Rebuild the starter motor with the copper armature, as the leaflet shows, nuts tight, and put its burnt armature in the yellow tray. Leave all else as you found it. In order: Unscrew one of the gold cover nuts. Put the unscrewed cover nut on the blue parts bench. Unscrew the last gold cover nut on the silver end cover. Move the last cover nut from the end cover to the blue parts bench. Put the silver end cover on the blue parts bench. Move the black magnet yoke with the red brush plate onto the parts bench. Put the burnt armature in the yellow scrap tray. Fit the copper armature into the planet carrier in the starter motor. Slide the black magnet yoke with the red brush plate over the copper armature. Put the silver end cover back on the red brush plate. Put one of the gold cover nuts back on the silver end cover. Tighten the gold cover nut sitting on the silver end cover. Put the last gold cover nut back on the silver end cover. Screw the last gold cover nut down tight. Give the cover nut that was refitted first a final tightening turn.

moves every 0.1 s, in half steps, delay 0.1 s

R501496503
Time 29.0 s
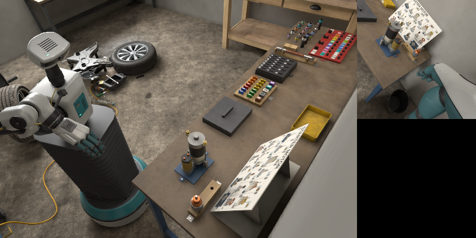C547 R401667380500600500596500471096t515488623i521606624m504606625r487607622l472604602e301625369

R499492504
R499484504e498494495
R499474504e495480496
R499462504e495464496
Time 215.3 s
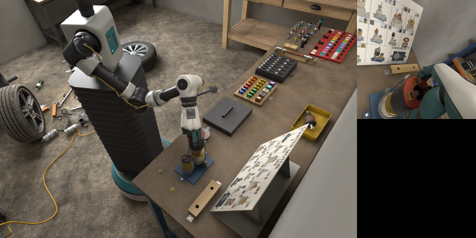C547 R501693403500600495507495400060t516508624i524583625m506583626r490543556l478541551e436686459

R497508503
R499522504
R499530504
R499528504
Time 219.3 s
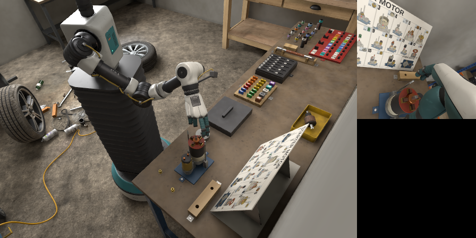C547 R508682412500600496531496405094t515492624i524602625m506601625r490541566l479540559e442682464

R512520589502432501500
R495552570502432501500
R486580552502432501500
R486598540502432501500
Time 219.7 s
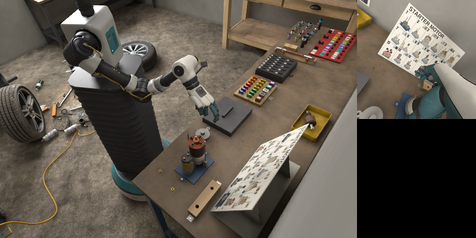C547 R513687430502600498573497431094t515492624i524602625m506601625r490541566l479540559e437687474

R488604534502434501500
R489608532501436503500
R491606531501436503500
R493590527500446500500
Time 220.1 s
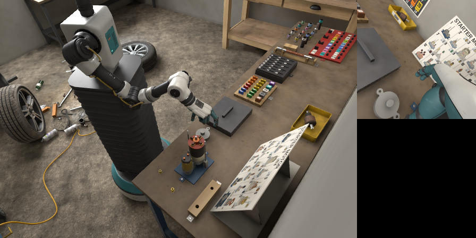C547 R511710437501600499597499474094t515492624i524602625m506601625r490541566l479540559e423697473

R493568521500458500500
R494538513502476501500
hold
hold
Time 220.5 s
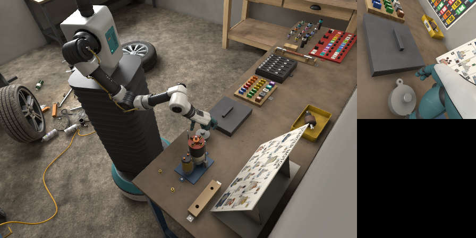C547 R510725441500600500600500505094t515492624i524602625m506601625r490541566l479540559e417700469

hold
R499514502498498499500t500506502i500497501m500497501
R499530502t500519503i499490502m500491501r500500498l500500499
R497538501t500508501i500496501m500496500r500499500l500499500
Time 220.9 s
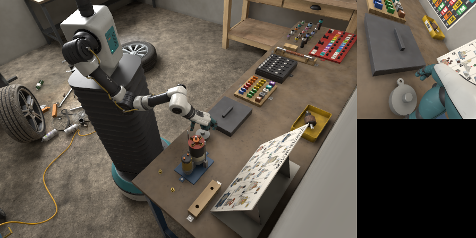C547 R510726441500600500600500506093t515493624i524601625m506600625r490541566l479540559e416700469

R497538501500500500500t501519501i499491501m500491500r500500498l500500499
R499536502t500492498i500503499m500503500r500500501l500500501
R499532502t500490498
R499524504t500488498
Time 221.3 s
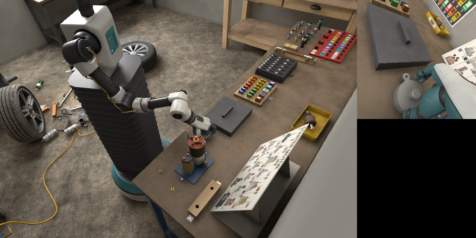C547 R509734441500600500600500507072t515506626i523592627m506592626r490540565l478539558e414701468

Rt500495499
hold
R499496502t500501500
Rt500505500i500496500m500496500l501500500
Rt500505500
Rt500505500i500496500m500496500
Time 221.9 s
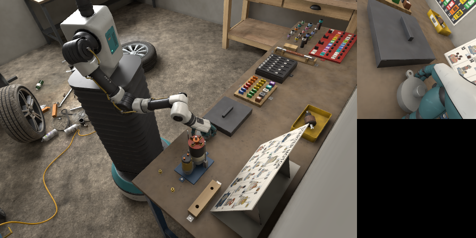C547 R509738441500600500600500507084t515497624i523596626m506597626r490540566l478539559e414701469

Rt500505500i500496500m500496500
Rt500505500m500495500
Rt500505500i500496500
Rt500504500i500496500m500495500
Rt499500500i500501500m500500499
Rt500510500i500497500m500496499r500500499l500500499
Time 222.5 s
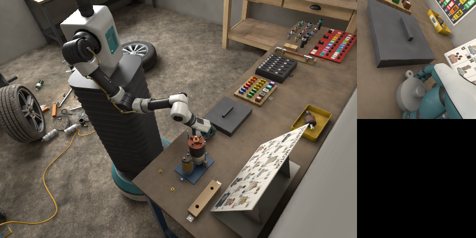C547 R510738441500600500600500507069t515505624i523589626m506589626r490540566l479539559e414701469

Rt501520499i500492500m500491499r500500497l500500497
Rt502528497i499487500m500487498
Rt502526497r500500497l501500497
Rt502527497i499486500m500485498r500500497
Rl501501498
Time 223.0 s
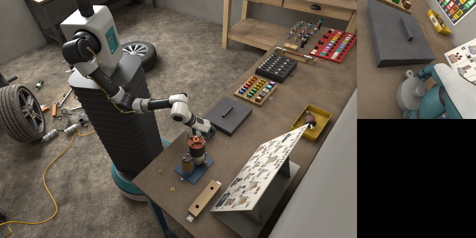C547 R509738441500600500600500507066t515508624i524589626m506589625r490540563l479539556e414701469

Rr500500497l500501498
R499494502
R499484502r500501497l500500498
R499468502500502500500
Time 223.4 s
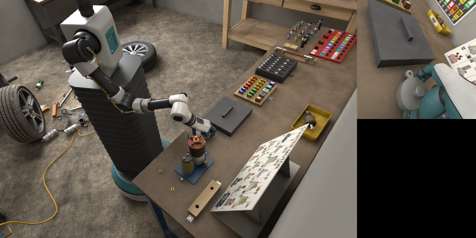C547 R509738441500600500600500507066t515508625i524589626m506588625r490540559l479540553e414701469

R498442499500510500500r500501498l500501498
R497424497500518500500
R496422492500528500500
R497428490500534500500r500501499l500501499
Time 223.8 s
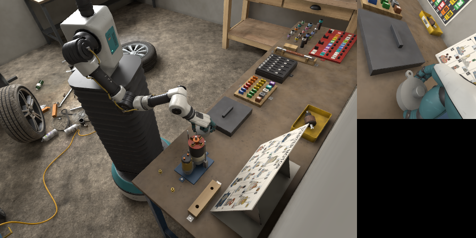C547 R509725440500600500600500497066t515508625i524588626m506588625r490541557l478541551e416700470

R498432489500536500500
R498432489500536500500
R498432487499536502500
R498432489500538500500
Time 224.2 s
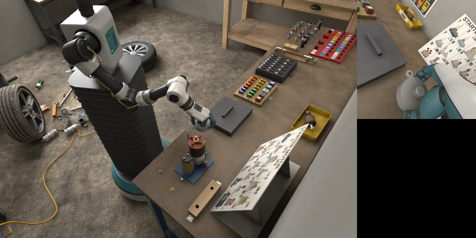C547 R509712437500600500596500471066t515508625i524588626m506588625r490542556l478542551e420698473

R498432489500538500500
R498432489500538500500
R498434489499536502500
R496434486499536502500
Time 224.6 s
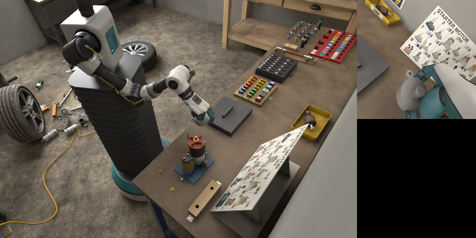C547 R509698434501600501584500445065t515508625i524588626m506588625r490542556l478542551e428694476

R495438483498536499500
R496440482498538499500
R495448477500536500500
R495454471500536500500
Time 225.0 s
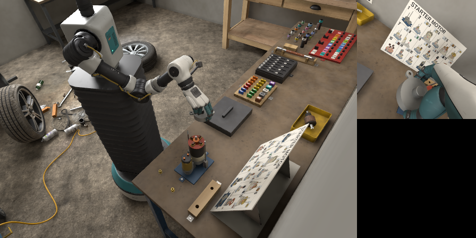C547 R508686430501600500566500425065t515508625i524588626m506588625r490542556l478542551e436688476

R494470458499536502500
R490482450499536502500
R486490442500538500500
R484494442500538500500
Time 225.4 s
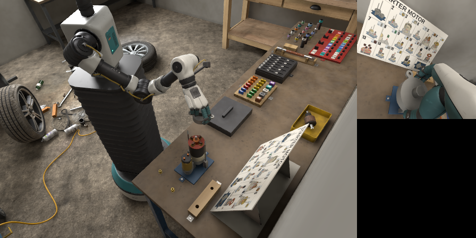C547 R507681420500600500543500410065t515508625i524588626m506588625r490542556l478542551e441683470

R480494442498536499500
R477496443498534499500
R477502450500532500500
R481508462500526500500
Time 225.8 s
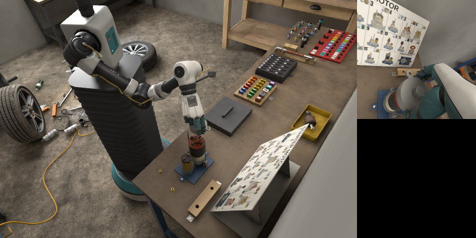C547 R503681407500600500518500402065t515508625i524588626m506588625r490542556l478542551e441681460

R488506479500516500500
hold
hold
hold
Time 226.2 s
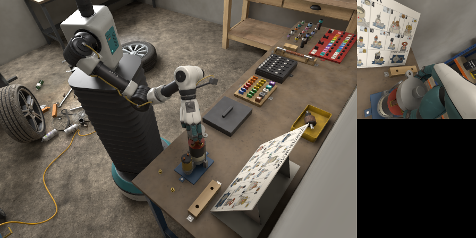C547 R501682403500600500508500400065t515508625i524588626m506588625r490542556l478542551e441681455

hold
R496512505498498499500
R494530504
R496536505
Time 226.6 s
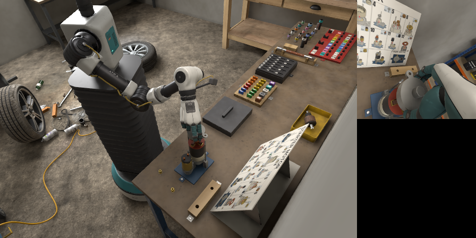C547 R501685403500600500509500400065t515508625i524588626m506588625r490542556l478542551e440682456

R499530504
R499524504
R499516504
R497506503
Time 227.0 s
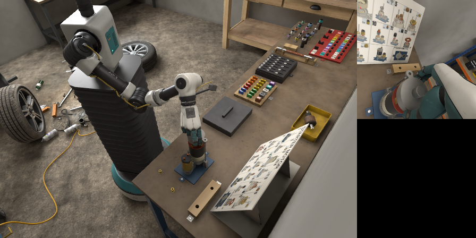C547 R501692403500600500509500400065t515508625i524588626m506588625r490542556l478542551e437685457

hold
hold
Rt502527496i498486499r499501500
R499496502
R499504502
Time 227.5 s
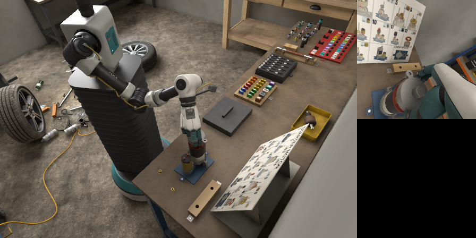C547 R500692403500600500509500400065t515508625i524588626m506588625r490542556l478542551e436686457

R499512502
R499518504
R499516504
R499512504
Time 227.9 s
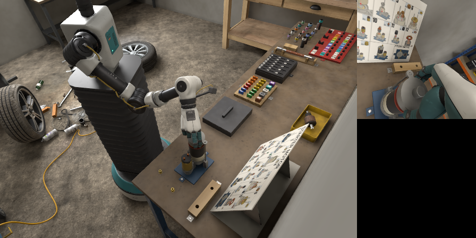C547 R501695403500600500509500400065t515508624i523588625m506588625r490543556l478542551e435687457

R499508502
hold
hold
hold
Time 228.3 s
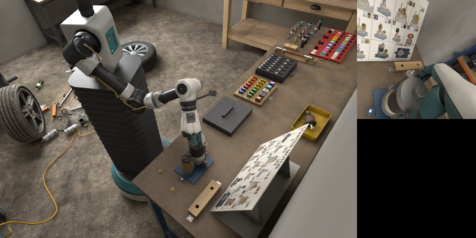C547 R501698403500600500509500400065t515508624i523588625m506588625r490543556l478542551e434688458

Rt501521498i499490500m501490499
Rt500507500i500497500m500497500
Rt500499500i500501500m500501500
Rt500497500i500503500m500503500
Rt500496500i500505500m500505500
Rt500484499i499512500m500516500r500499502l500498504
Rt500486500i500510500m500511500r500498506l500499503
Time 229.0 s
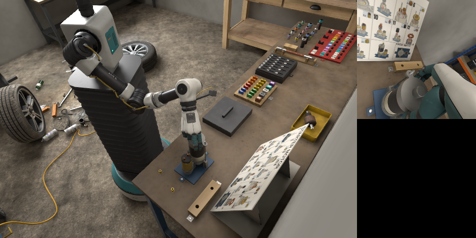C547 R501698403500600500509500400082t515499624i524596626m506596626r490543557l478541551e434688458

Rt500492500i500505500m500505500r500499504l501498506
Rl501500503
Rr500500502l500500503
Rt500501500l500500502
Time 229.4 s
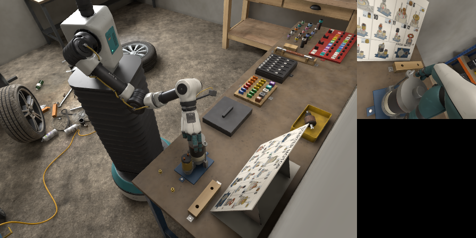C547 R501698403500600500509500400095t515492624i524602625m506601625r490541561l478540556e434688458

R499494504r500500502
R499492504r500500502
R497486503r500500502l501500501
R497480501r500500502
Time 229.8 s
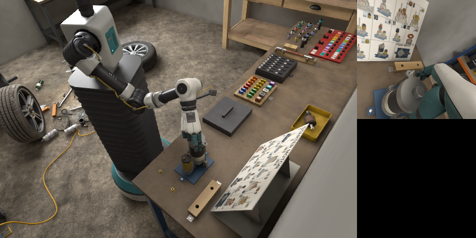C547 R501697403500600500509500400094t515492624i524601626m506601626r490541564l478540558e434688458

R499466502
R499454502r500499501l500499501
R499448504
R497452503
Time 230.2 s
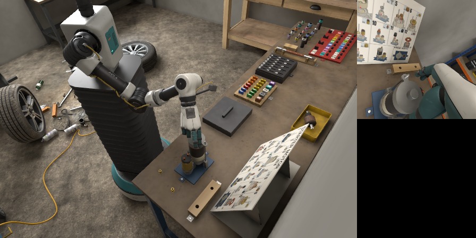C547 R501689403501600500509499400094t515492624i524601626m506601626r490540566l478539560e438684457

R497470503
hold
R499496502
hold
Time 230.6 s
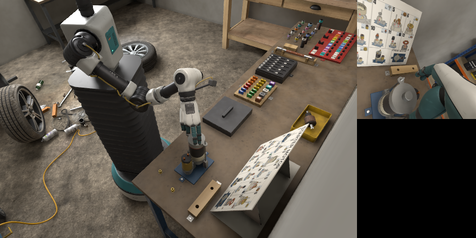C547 R500685403500600500509500400094t515492624i524601626m506601626r490540566l478539560e439683456

hold
Ri499501500m500494500
Rt500498500i496502499m499471493
Rt500497499i494503498m499449472
Rt500496499i493503498m500454457
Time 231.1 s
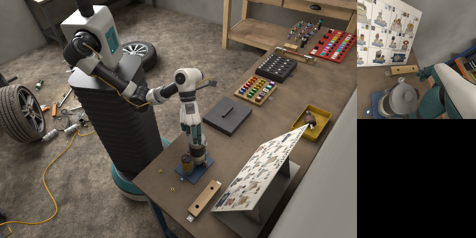C547 R501685403500600500509500400090t515492624i522603625m506590624r490540566l478539560e439683456

Rm501475462
Rm501493478
hold
Rm500499495
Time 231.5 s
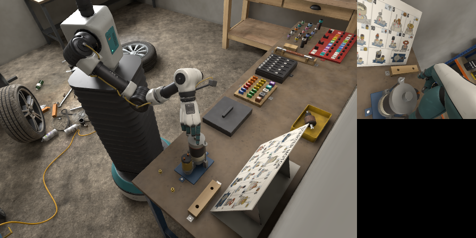C547 R501685403500600500509500400070t515488623i515601625m506544579r490540566l478539560e439683456

R493496502t500505501i500495500
R470490496498500499500t500512501i500489500
R443488489494502500500t500515501
R415502481492504499500t500513500i500495498
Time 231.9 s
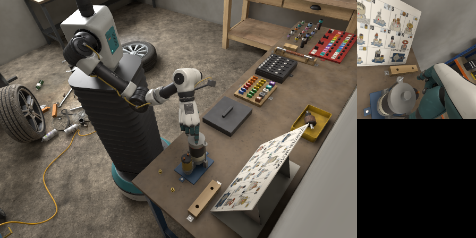C547 R498685403501600499509499400060t515493624i515595627m506543574r490540566l478539560e438684456

R398520477492504499500t500512500i500491499
R390528475491504501500t500513500i500487500
R394528476491504501500t500512500i500487500
R402540479491504501500t500511500i500488500
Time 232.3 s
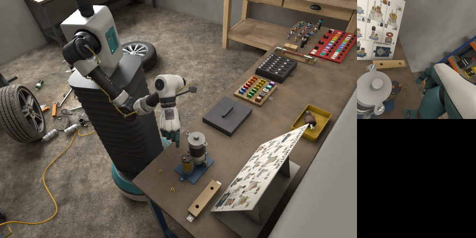C547 R478688397501600493506493400037t515510624i515582625m506543574r490540566l478539560e421694450

R413558483494502500500t500509500i500488500
R441580488496502501500t500508500i500496500
R464600494t500504500i500495500
R482610498t500503500
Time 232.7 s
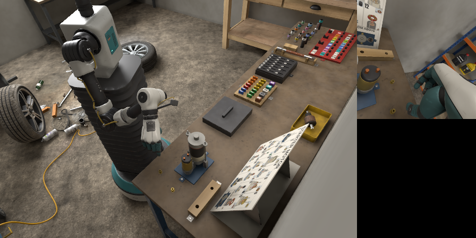C547 R461701393501599488504488401018t515523624i515569625m506543574r490540566l478539560e396701443

R487608500t500500499i500499500
R490590499t500508498i500493498m500501499r500500499l501500499
R492572499t500502500i500499500m500501500r500500501l501500500
R496538501t501507499i501492498m500500499r500500499l500500499
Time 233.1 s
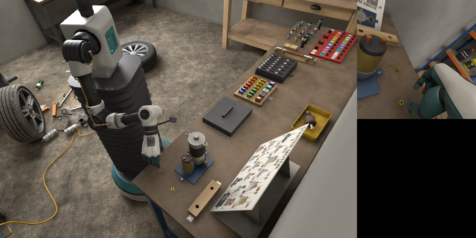C547 R457725392500599488504488401011t515528623i515564624m506543573r490540565l479539559e382704449

R499510502t501514496i502485495m500500497r500500497l500500498
Rt500502500i500498500m500500501r501500500l500501500
Rt499493502i498509503r500500502l500500501
Rt499490503r500500502
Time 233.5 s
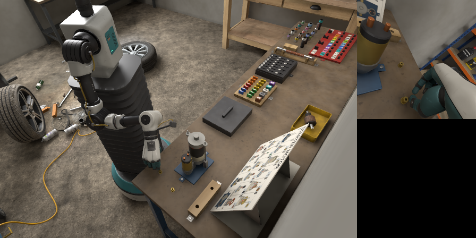C547 R456729392501599488504488401000t516537621i517554622m506543572r490540564l479539558e382704449

Ri499506501
hold
R502498501
hold
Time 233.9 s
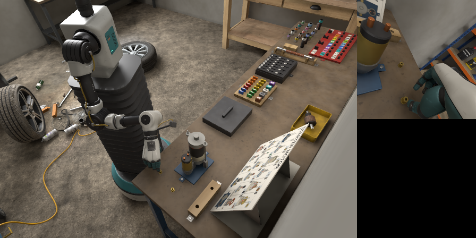C547 R456729392501599488504488401012t515527624i515566625m506544574r490540566l478539559e382704449

hold
hold
R499516502500488500500t500504499i500497499
R499534504500480500500t501511498i501491498m500500498r500500498l501500499
R497542503500486500500t500505499i500496499m500500499r500501500l501500500
